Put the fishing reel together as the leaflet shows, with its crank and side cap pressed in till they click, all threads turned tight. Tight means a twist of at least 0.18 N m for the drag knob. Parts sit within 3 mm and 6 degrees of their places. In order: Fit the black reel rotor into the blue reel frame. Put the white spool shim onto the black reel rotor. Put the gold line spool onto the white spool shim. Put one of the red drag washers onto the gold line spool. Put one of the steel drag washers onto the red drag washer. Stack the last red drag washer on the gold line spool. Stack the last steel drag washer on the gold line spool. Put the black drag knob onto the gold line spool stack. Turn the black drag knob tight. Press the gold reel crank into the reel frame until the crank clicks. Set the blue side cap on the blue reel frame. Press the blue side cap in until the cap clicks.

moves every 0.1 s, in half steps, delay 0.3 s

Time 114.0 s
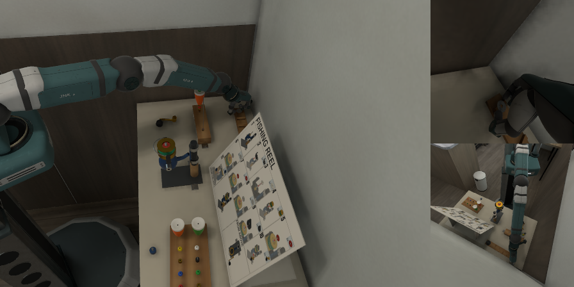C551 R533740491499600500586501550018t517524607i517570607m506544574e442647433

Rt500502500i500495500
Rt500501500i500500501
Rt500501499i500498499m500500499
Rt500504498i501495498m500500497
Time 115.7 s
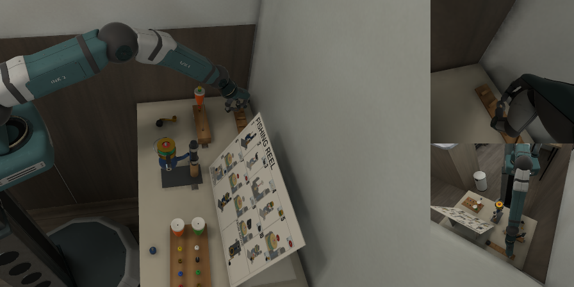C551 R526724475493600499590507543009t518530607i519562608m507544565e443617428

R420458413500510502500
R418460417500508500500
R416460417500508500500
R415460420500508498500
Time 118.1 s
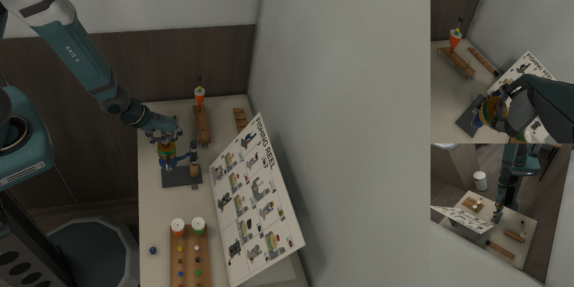C551 R468695412499600500598501518009t518530607i519562608m507545562e406561397

R500506500
R500508500
hold
hold
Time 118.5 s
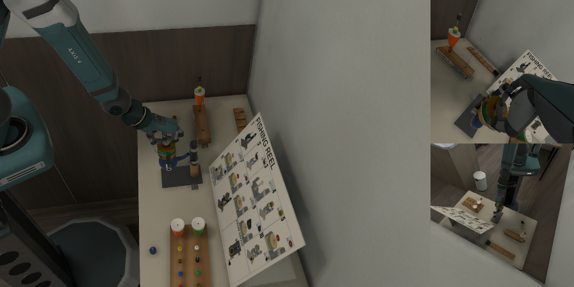C551 R468696411499600500599501517009t518530607i519562608m507545562e407562397

hold
R500502500t500504498i500496498
Rt501500500i500499500
Rt500498500i500502500
R500494502t499495501i500505500
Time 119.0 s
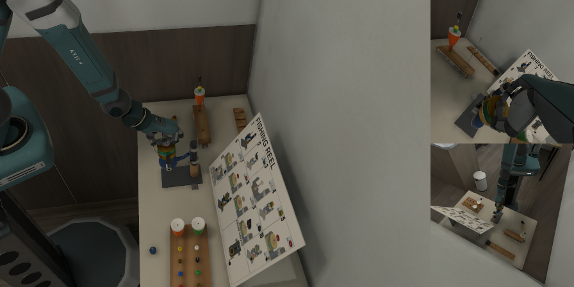C551 R468697411499600500599501517009t518530607i519562608m507545562e408562397

R502476502t498490500i499511500m500499503
R504458502t497483507i498520509m500499507
R516456509500500502500t498482514i498520517m500498507
R535468523502498504500t499484515i498514514m500500506
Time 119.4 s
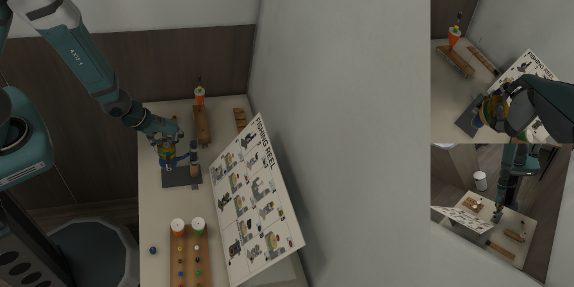C551 R469697411499600500599501517012t518528607i519564608m507545562e408562397

R560488538502498506500t500491509i499507507m500500505
R578504549504500508500t500498503
R588520556504500510500t500499501m500500503
R593532560504500510500t501499500
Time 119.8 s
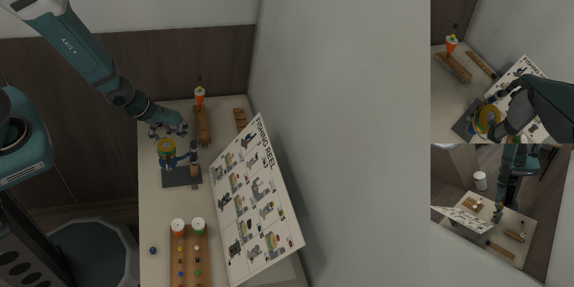C551 R472688414498600500598502517043t516507621i516588624m507543570e402559396

R595540560504502508500t500499500
R593544558504502508500t499500500
R591546558502502508500t499500500
R591548558502504508500
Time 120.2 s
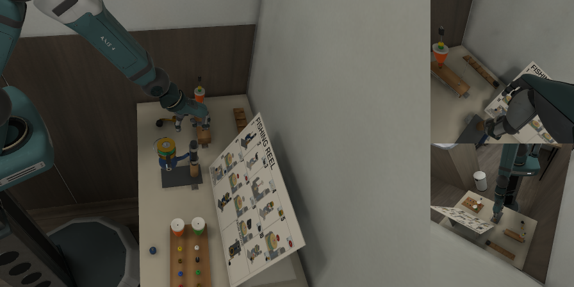C551 R491692425490599503598509518048t516504624i515590625m507543574e416568402

R591552558502504508500
R588556556502504506500
R584562555502504506500
R580566551502506506500
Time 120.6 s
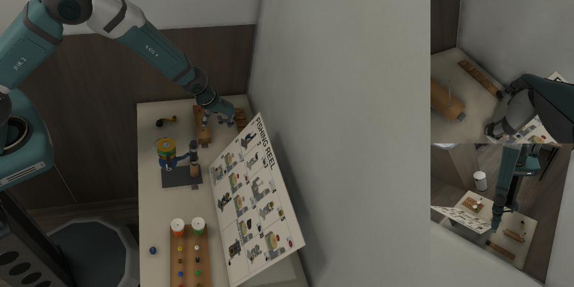C551 R511702438483598505597516516048t515504624i515590625m507543574e432584409

R566568541502504504500
R547568530502502502500
R527556517502502500500
R510542506
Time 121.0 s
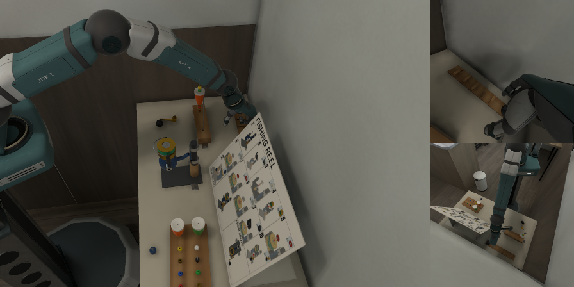C551 R529715450476597507597522513048t515504624i515590625m507543574e445608416

R502522500
R500508498
hold
R500500500500500500500
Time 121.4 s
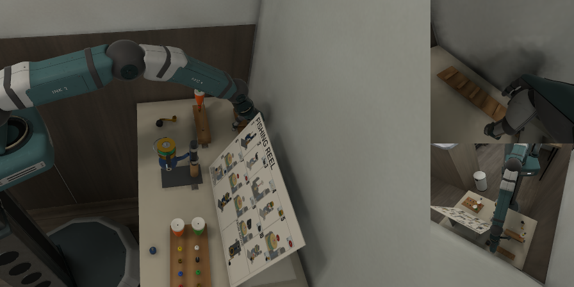C551 R536727454475597508596524512048t515504624i515590625m507543574e449626418

hold
hold
R500516498
R500534498
R500540500
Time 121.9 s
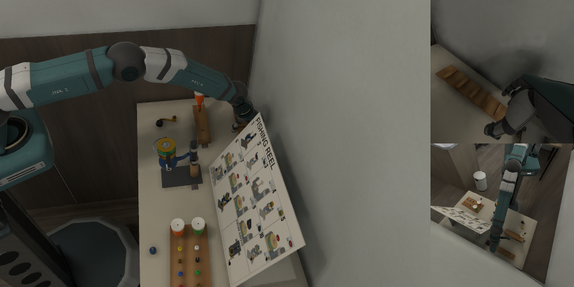C551 R536728454475597508596524512048t515504624i515590625m507543574e449626418

R500530502
R494518500
R486506501
R482500503500498500500
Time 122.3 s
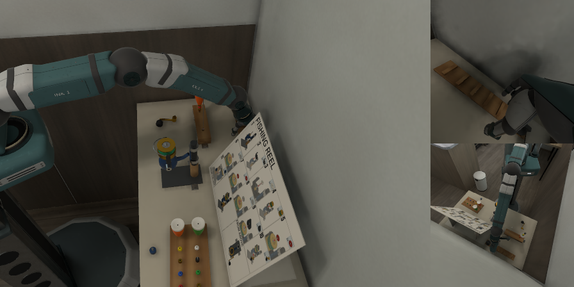C551 R536734454475597508596524512048t515504624i515590625m507543574e449631418

R480498507
R478500507500498500500
R478500507500498500500
R478498509500498500500
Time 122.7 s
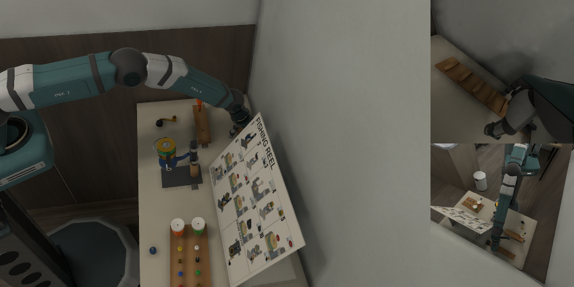C551 R534736454475597508596524512048t515504624i515590625m507543574e449630419

R478500509500498500500
R478500509500498500500
R478500507500498502500
R478500507500496500500
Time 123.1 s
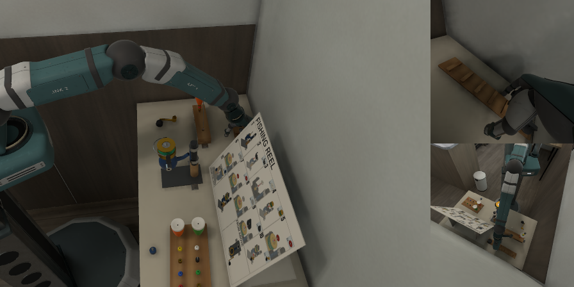C551 R529736456475597508596523514048t515504624i515591625m507543574e448625420

R480500507
R480500507500498502500
R482498509500498502500
R490490506
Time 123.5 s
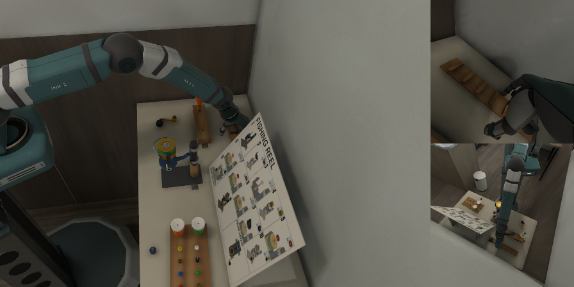C551 R524736458476597507596523516048t515504624i515591625m507543574e447622421

R496482502
R500480500
R502480500
R502488500
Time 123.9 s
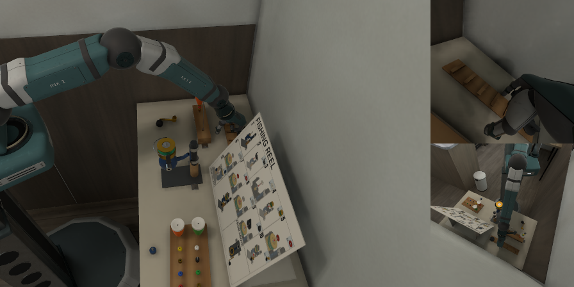C551 R521735459475597507596524517048t515504624i515591625m507543574e446619422

hold
hold
R502486498500498498500t500501499i500497496
R502474492498496496500t501508493i501488482
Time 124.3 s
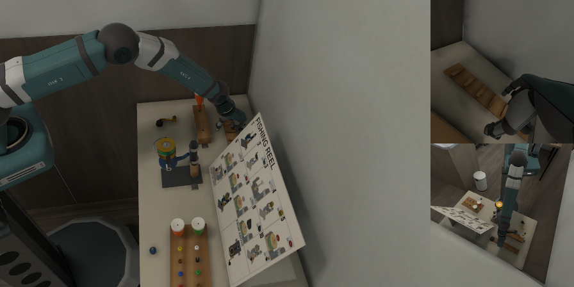C551 R521731459475597507596524517048t515504624i515590625m507543574e445616422

R505466476496486490500t501512484i501489483
R510462458491476482500t500510484i501491488
R513464439487468475500t500508489i501491497
R515472427481462469500t500510496i500494500
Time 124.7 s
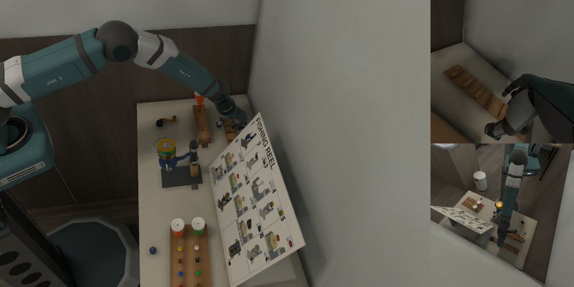C551 R521728458476597506596522518042t516507623i516583620m507543574e445614421

R515486433481466471500t500506499i500495500
R512502445483474477500i500497500
R508524462487482483500
R505538474492488488500
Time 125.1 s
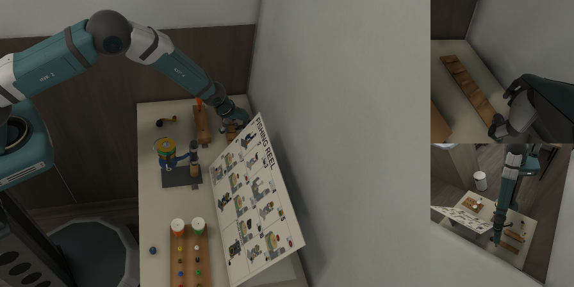C551 R524721446495600492592508539022t516520607i517571608m507543574e443604415

R503542488t500499499i500499499
R502536496t501502499i501496499m500500499
R500520498t501500500i500499500m499500500
R500506500500500500500t500503499i500497499m500500499
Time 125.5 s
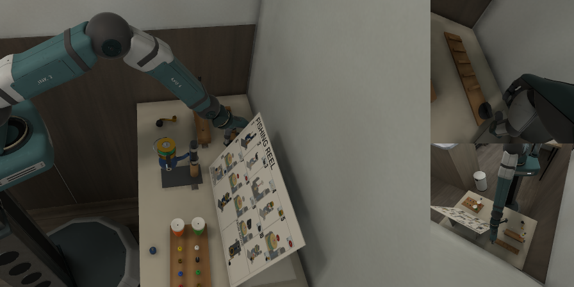C551 R527725437510598483586500552018t516523607i517568608m507543574e445605412

R500500500t500502500i499502500m500500501
Ri500502500
R502502500
R506518498502504502500
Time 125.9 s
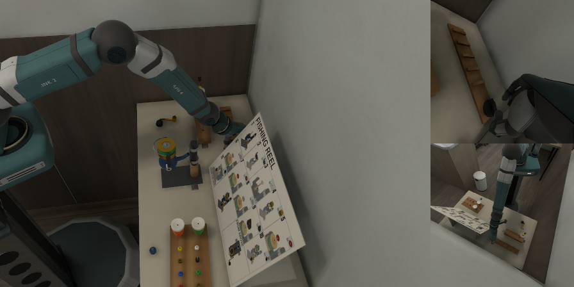C551 R527730436511598482585500552016t517524606i517566607m506543574e446609412

R510534496504508502500
R510540498504506502500
R504536500
R500522500
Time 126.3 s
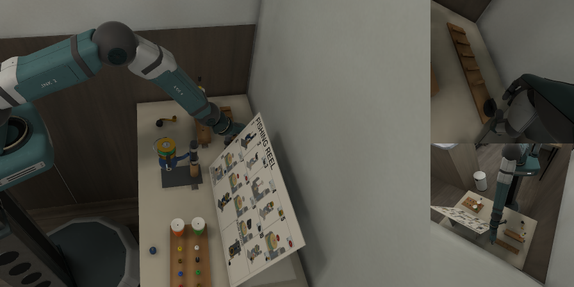C551 R528732436510598483586500551014t517526606i517568607m506543575e447611412

hold
hold
hold
hold
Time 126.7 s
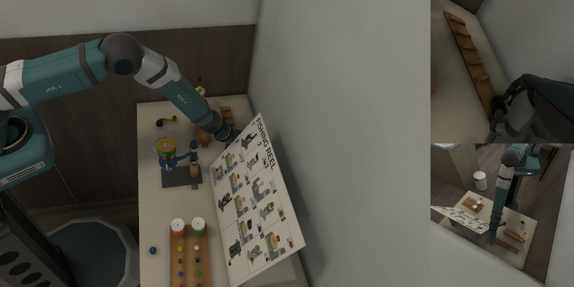C551 R529739436509598484587500549014t517526606i517568607m506543575e449617412

hold
hold
R500500502
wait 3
Rt501504500i500496500
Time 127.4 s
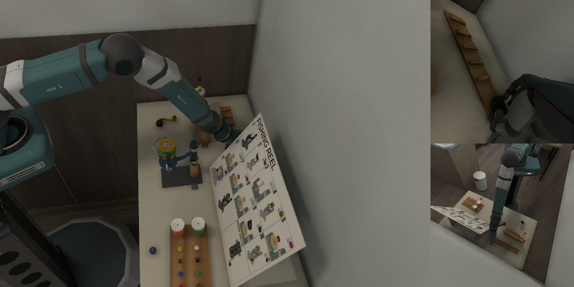C551 R529739436509598484587500549014t517526606i517568607m506543575e449617412

hold
Ri500496500
Rt500502500i500496500
Rt500502500i501495500
Rt500498500
Rt500496500i501495500
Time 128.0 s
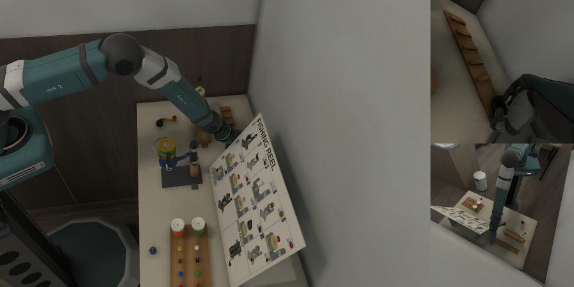C551 R529739436509598484587500549009t518530606i518564607m506543575e449617412

Ri500495500
hold
Ri500495500
Ri501495500
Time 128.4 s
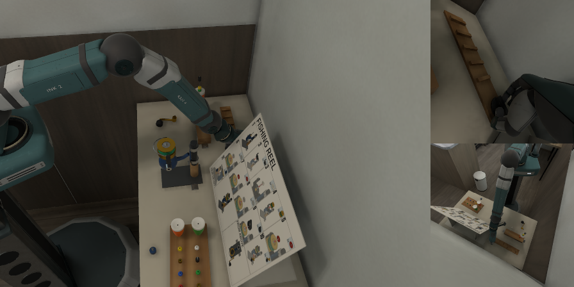C551 R529739436509598484587500549007t518529606i519559608m506543575e449617412

hold
Rt500504499i500498498m500500499
Rt500504500i500499500
Rt500505500
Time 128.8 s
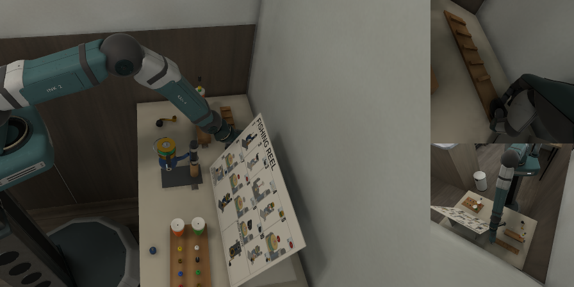C551 R529739436509598484587500549006t518527606i519554608m506543575e449617412

Rt500502499i501496498
Rt501506497i502491495m500500497
Rt501510495i503488492
R500492500m500500497
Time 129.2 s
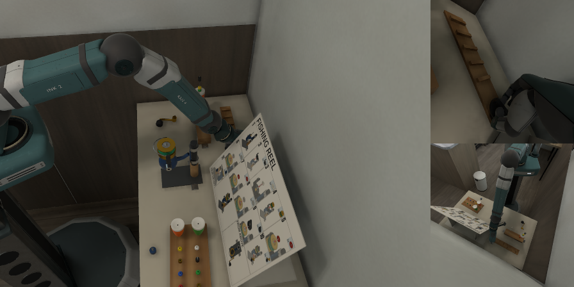C551 R529739436509598484587500549003t517530606i519552608m506543574e449617412

R498476500t501511494i503486491m500500497
R496456500m500500497
R492434498m500500497
R482418495
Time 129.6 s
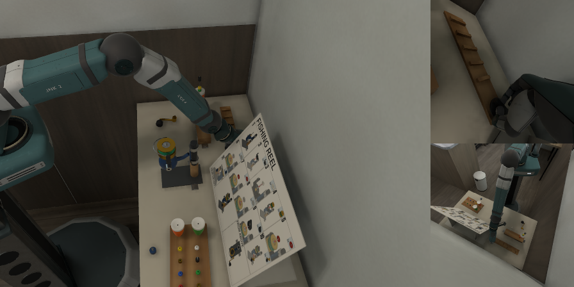C551 R529738436509598484587500549000t518533607i519552608m507543571e449616412

R464406490m500500497
R445404484
R433408481m500500497
R425416477
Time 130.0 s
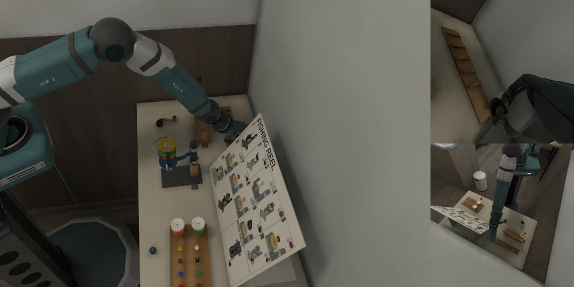C551 R527725435509598484587500549000t518533607i519553609m507543568e445605411

R419422475
R415426476m500501499
R413428476
R413432474
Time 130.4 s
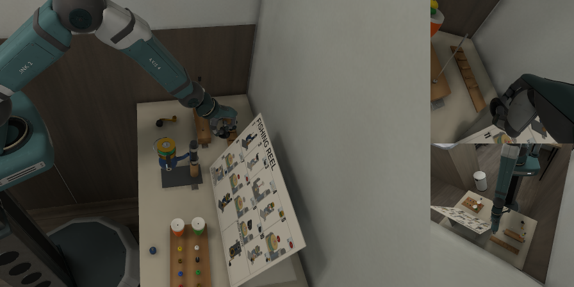C551 R513705432510598484587499549000t518534607i519553609m507543564e432583408

R411432474
R413436474
R419442475
R435454481
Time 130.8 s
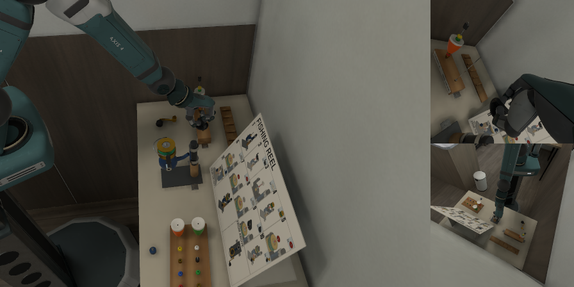C551 R494689426510598484587499549000t518534607i519553609m507544563e415567403

R455468486
R476482493
R490494496
hold
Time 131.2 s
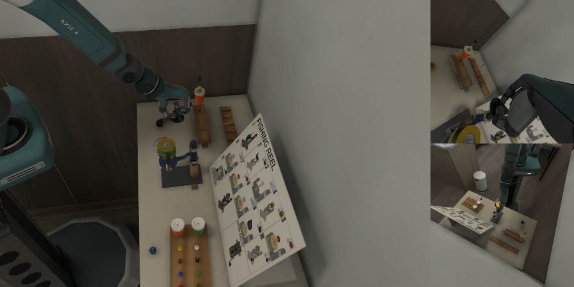C551 R477677421510598484587499549000t518534607i519553609m507544563e394557397

hold
hold
hold
hold
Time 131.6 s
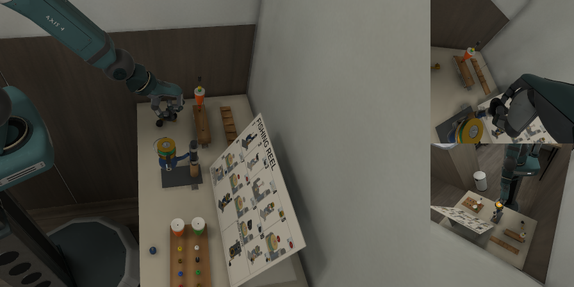C551 R473674420509598484587500549000t518534607i519553609m507544563e390555396

hold
R502500498
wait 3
R512508503t500505497i501492495
R530520509t499500500i500499500
R555536516t500498500i500502500
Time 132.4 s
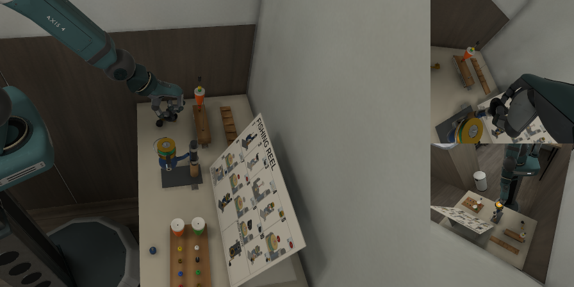C551 R474674420509598484587500549000t518534607i519553609m507544563e390555396

R573550521t500495500i500504500
R585560524t500490499i499514498m500499503
R591566526t499488501i498516498m500500506
R595568526t500495500i499510499m500500506
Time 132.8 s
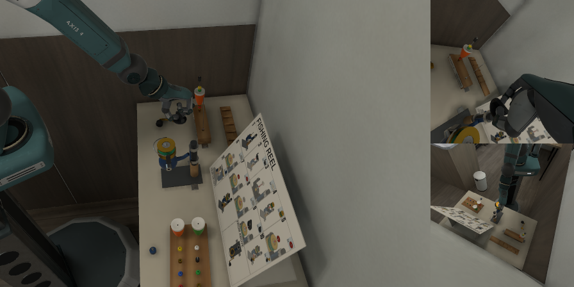C551 R482680422509598484587500549003t517532607i519555609m507544563e399558398

R593568526t500502500m500500506
R591572526i500499500m500500505
R589574526
R585580524
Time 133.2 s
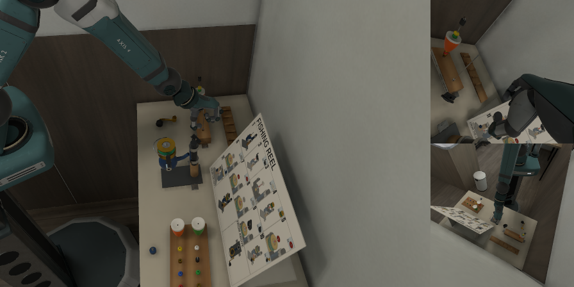C551 R502695428508598484587501549020t517522607i517569608m507544569e420571404

R577584521m499500501
R561588517
R543586512m500500501
R520568507
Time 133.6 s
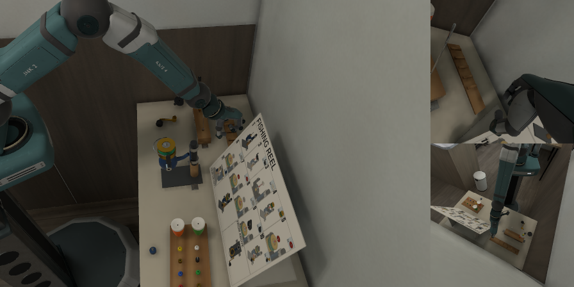C551 R519709433508598484587501549016t517525607i517568607m507544573e437589409

R506546502
R500522500
hold
R500500500
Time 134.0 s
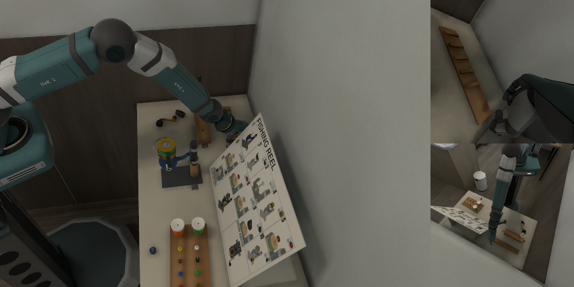C551 R529727436508598484587501549015t517526607i517568607m506544574e446607411

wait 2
Rt501498504i499504506
Rt501488513i498515515
Rt502474517i498528516
Rt499469512i500531509
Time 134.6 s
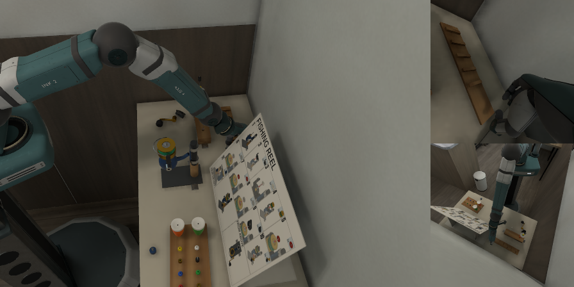C551 R529730436509598484587500549016t517526607i517568608m506544574e447610412

Rt499475503
Rt497487499i501509499
Rt498494498
hold
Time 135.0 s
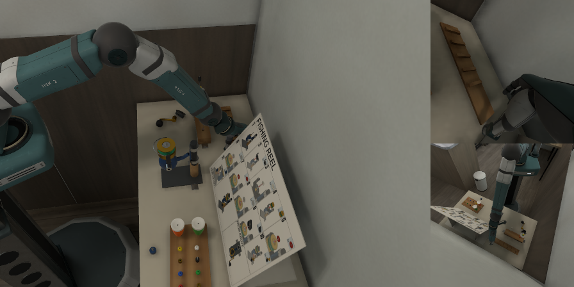C551 R529730436509598484587500549054t518502625i515597625m506544574e447610412

R500498500t499509501i499494502
R500486500t499515502i499488502
R496474500t500514501i500488501
R480470501504502498500i500489500
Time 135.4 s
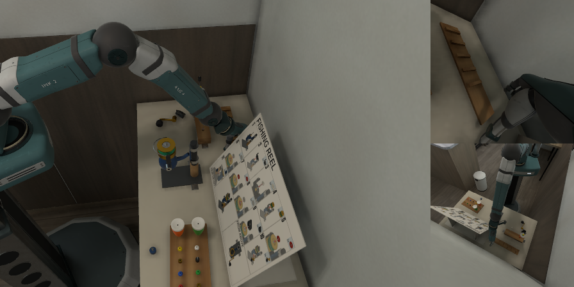C551 R529730436509598484587500549072t516488623i516606624m506544574e447610412

R458472504508504494500i500490499
R428478509512506492500t500503498i500489500
R403484514515506487500t500510500i500488500
R387492521519504485500t500513500i500488500
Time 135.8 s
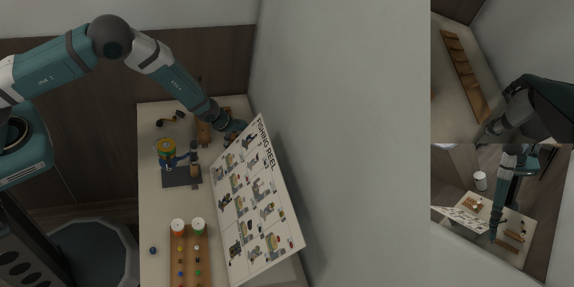C551 R526725436510598486588498548048t515504625i515590625m506544574e445605411

R383498527521504485500t500512500i500488500
R387504537521500487500t500509500i500488500
R392506549519494487500t500509500i500490500
R401506564519488487500t500509500i500495500
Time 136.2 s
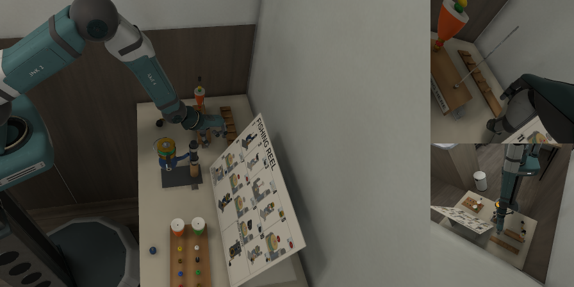C551 R505722440520598498589483543031t515514624i515575625m506544574e439594413

R409506578519484487500i500499500
R422502589517480485500t500504499i501492498m500500499
R432498599515476483500t500503500i500498500m499500500
R444494600513474483500t500506499i500494499m500500499
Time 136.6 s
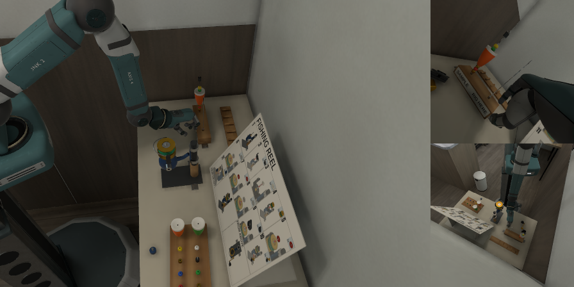C551 R485722449529595512585469543016t515523625i515565626m506544574e435594422

R452494594511476484500t501514496i502488496m500500497
R463496574509482486500t500502500i500499500m500500501
R476500553508488490500i499507501
R491510534506494496500t499494502m500500502
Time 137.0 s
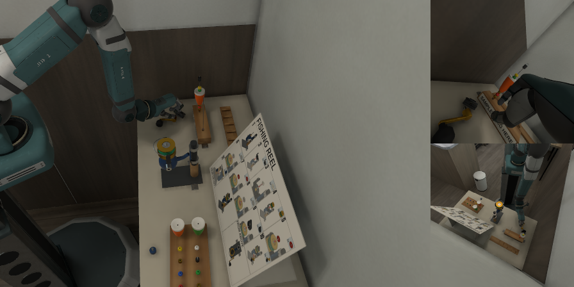C551 R469721473538588529570452553006t515531624i516559625m506544574e430599435

R503518518i499505501
R504514508
hold
hold
